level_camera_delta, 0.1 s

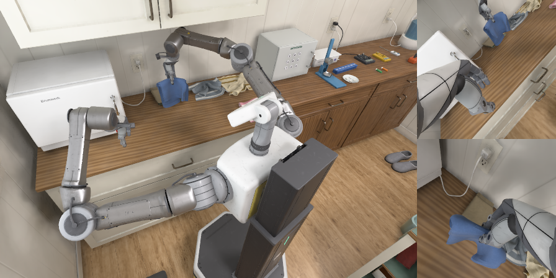R -188 740 1186, 12 96 -24, -41 27 87, 4, tips 15 33 136, 25 52 135, 7 54 136, -11 51 131. L -327 738 728, 1 100 0, 12 0 -99, 46, tips 14 -20 134, 25 -82 135, 7 -81 135, -11 -82 131. Base. Camera 1375, 2 71 71, 100 -3 0

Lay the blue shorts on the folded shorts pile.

R504501493496500498496t502518495i497493497m499494497r500500500 L500500500t500501499m500500500r500501500
